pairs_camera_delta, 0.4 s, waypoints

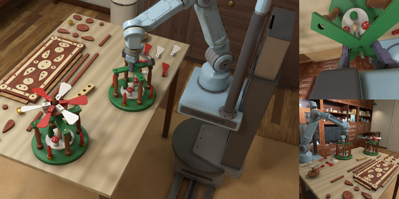R -77 -133 1553, -8 72 69, 35 -63 69, 51. Base. Camera 1163, 8 -72 -69

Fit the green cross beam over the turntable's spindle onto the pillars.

position x=-1 y=+7 z=+7 grip=-9 | base forward=+0 left=+0 turn_left=+0.0
